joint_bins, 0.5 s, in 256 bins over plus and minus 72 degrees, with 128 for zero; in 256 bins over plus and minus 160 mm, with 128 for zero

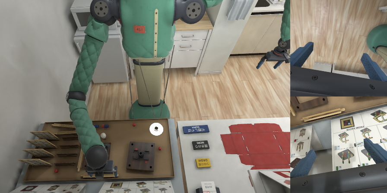R joints 40 26 -35 93 34 -107 31, 853 -213 284, 16 -9 -98, -2 100 -9, 110. L joints 26 127 -91 114 115 -28 -29, 150 848 315, 0 0 -100, 0 -100 0, 110. Torso joints 943. Base. Camera 983 24 1146, -57 -4 -82, -2 100 -3

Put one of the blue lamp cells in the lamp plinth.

131 146 105 142 135 143 141 255 128 128 128 128 128 128 128 255 128 128 128 128
